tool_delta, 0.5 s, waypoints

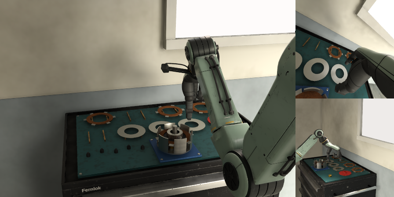R 141 389 888, 0 100 2, 14 -2 99, 54, tips 20 6 149, 20 107 151, 8 52 88, -13 49 78. Base. Camera 476, 0 37 93, 100 0 0

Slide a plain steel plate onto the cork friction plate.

R505485496501500502492t500507500i500496500m500500502r500500502 B500500500
